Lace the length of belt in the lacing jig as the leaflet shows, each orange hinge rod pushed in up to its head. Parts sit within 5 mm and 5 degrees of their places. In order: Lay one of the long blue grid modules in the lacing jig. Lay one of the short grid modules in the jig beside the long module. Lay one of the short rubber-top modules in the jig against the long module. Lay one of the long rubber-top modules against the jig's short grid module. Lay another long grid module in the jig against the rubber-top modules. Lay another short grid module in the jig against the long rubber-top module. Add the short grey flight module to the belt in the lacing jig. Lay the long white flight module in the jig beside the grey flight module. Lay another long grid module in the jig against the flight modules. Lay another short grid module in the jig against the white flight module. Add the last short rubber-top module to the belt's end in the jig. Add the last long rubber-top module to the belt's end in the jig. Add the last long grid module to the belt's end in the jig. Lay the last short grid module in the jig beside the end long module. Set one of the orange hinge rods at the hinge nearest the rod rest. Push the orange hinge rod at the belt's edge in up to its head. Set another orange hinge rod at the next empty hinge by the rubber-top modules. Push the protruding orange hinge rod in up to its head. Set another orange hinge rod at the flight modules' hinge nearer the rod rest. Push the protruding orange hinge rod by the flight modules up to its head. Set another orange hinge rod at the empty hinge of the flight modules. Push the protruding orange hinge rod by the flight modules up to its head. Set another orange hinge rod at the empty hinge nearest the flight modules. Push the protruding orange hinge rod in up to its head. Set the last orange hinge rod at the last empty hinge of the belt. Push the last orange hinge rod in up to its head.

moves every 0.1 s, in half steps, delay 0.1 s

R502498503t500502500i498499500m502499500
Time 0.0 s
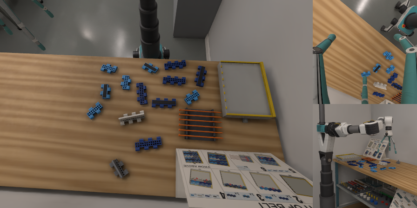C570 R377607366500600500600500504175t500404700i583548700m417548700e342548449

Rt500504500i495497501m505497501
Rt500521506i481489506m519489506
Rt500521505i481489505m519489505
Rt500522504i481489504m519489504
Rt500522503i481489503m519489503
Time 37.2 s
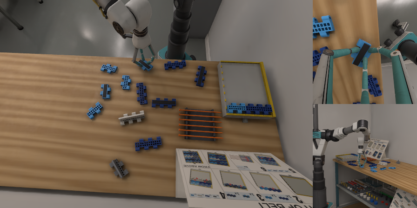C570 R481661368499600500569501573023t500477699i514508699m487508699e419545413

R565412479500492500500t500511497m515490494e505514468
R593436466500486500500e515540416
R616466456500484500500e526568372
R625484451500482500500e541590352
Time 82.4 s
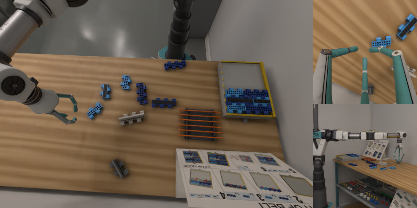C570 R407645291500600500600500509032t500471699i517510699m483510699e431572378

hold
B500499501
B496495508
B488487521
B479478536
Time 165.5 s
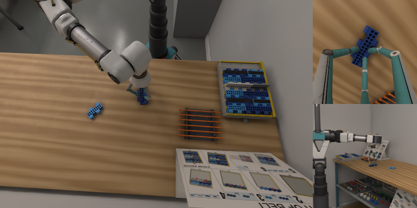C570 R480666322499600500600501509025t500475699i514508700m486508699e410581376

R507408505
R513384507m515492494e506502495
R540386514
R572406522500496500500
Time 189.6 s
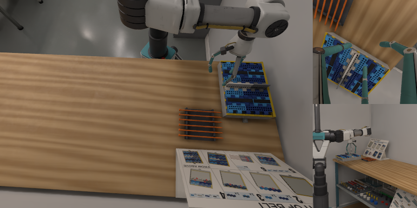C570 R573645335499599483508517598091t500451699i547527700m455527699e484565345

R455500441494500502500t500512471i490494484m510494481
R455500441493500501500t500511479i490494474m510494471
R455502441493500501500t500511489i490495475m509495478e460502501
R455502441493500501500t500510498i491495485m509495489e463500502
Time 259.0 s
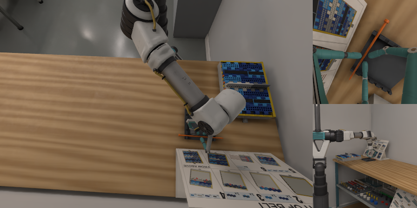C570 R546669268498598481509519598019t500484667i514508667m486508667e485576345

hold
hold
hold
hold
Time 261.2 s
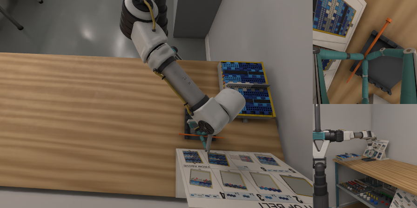C570 R546668269498598481508519598005t500490666i507505666m493505666e484575345

R507482595507498499500
R505490606507498499500
R507494612508498501500e463488502
R507496612508500501500
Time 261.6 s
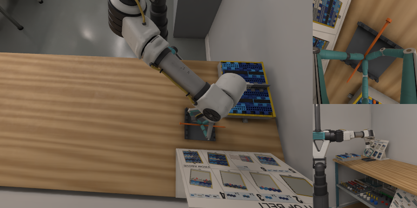C570 R547664280499599483508517598005t500490666i507505666m493505666e476571345

R509498613508500501500
R507498612509500498500
R507498612509500498500
R506496610509500498500
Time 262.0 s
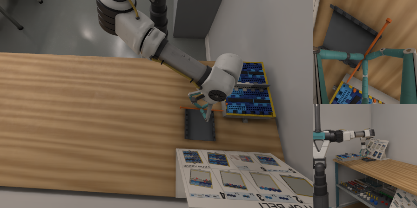C570 R549664301499599487508513599005t500490666i507505666m493505666e470570345

R507498612508498501500
R507498612508498501500
R507498612508500501500e493496501
R507498612510500500500
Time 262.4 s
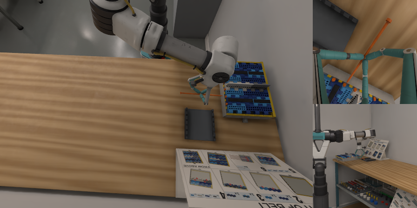C570 R550664320500600492507508599005t500490666i507505666m493505666e466570346

R509496611
R509496611509498498500
R508498606507498499500
R506498600507500499500
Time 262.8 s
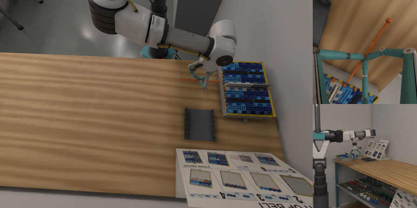C570 R552664339500600496507504600005t500490666i507505666m493505666e466569346

R505498580506500501500
R503498562506500501500
R500498536
R499498518
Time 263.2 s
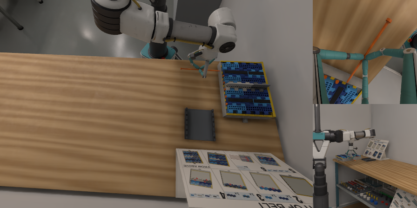C570 R553664354500600499507501600005t500490666i507505666m493505666e467570346

hold
hold
hold
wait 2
R501498502
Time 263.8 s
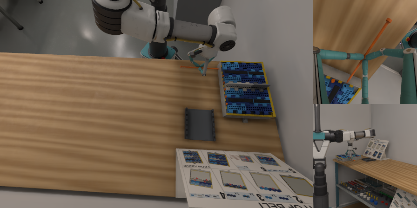C570 R553665356500600500507500600005t500490666i507505666m493505666e467570345

hold
hold
R500498503
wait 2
R508498501499498498500
R518498501499496498500
R526498500e522496498
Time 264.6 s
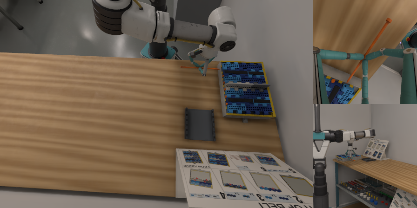C570 R553665356500600500506500600005t500490666i507505666m493505666e468570345

R528498500e526490497
R531498501e529492498
R534498501
R540498499
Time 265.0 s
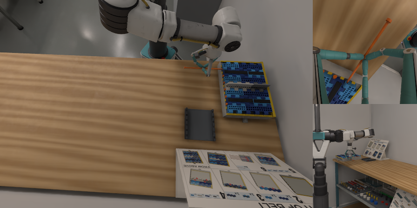C570 R557665355501600500505500600005t500490666i507505666m493505666e473568345

R546496499
R551496500
R550498501
R536498500
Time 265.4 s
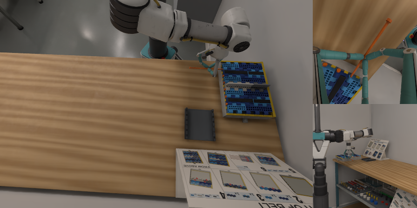C570 R566665355500600500505500600005t500490666i507505666m493505666e480568345

hold
R504496502
hold
hold
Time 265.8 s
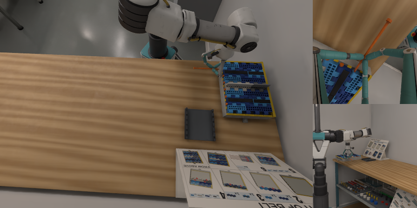C570 R570665354500600500505500600005t500490666i507505666m493505666e485568345

Rt500501500i500499500m500499500
Rt500494501i506503501m494503501
Rt500486501i513507501m486507501
Rt500485501i514508501m485508501
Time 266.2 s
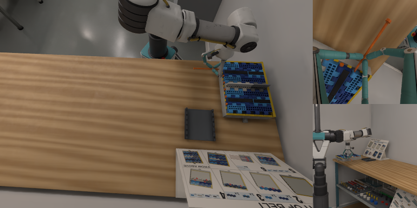C570 R570665354501600500505500600013t500486667i511507667m490506667e485568345

hold
Ri504502500
hold
hold
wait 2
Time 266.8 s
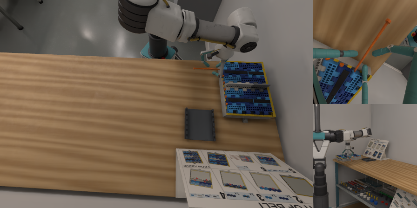C570 R570665354501600500505500600040t500474668i523513667m477513668e485568345

R490490503499500498500
R473478504498502494500
R456472502495506484500
R446474500490510472500
R443480499486512463500
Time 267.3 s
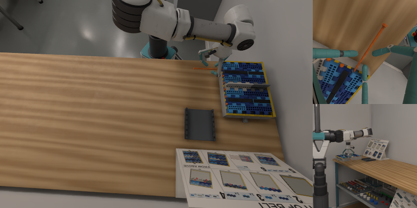C570 R567663354504600499506501600040t500474668i523513667m477513668e478568345

R446482500485514458500
R449484500482514458500
R449486500482514458500
R452488500480514459500
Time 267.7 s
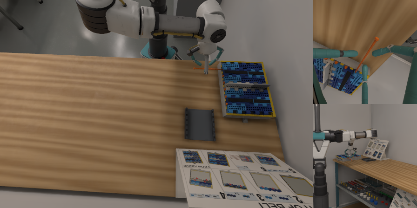C570 R559659353526596489515508599040t500474668i523513667m477513668e454571348

R452488500480514459500
R456498499483512465500
R463514496488508476500
R478524495
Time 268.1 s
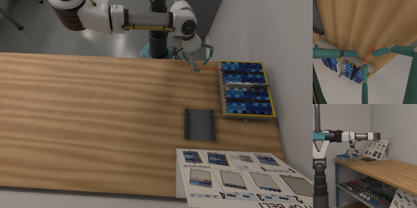C570 R553657351545586477524513596040t500474668i523513667m477513668e432576358

R493524495
R510514497
R520506499
R531498501
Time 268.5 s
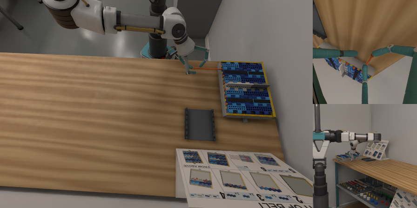C570 R550661350551582472528515595040t500474668i523513667m477513668e429577360

R538494500
R548492500
R558494499
R566494499e571484467
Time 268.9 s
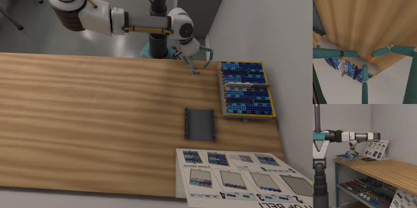C570 R556661349551582472528515595040t500474668i523513667m477513668e436576356

R568494499e573484470
R570494498e572482471
R570494498499500498500e572482475
R573496498e575484478
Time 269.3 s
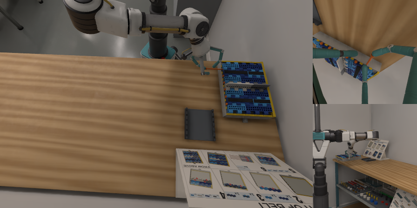C570 R568660348550582472528515595040t500474668i523513667m477513668e449573350

R573496498
R568496499
R557496501
R544498501
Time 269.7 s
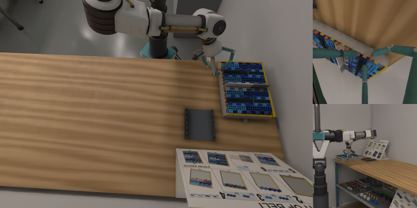C570 R580660347551582472528515595040t500474668i523513667m477513668e463570346

R531496501
R520496502
hold
hold
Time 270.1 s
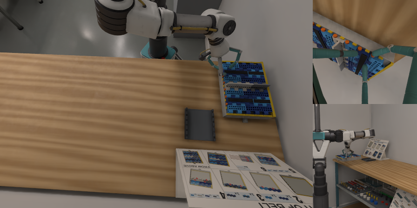C570 R587660347551582472528515595040t500474668i523513667m477513668e469570345

hold
R484484505t500497499i501501500m498501499
R465468505501500504500i502502500
R446450502506496513500m498501500
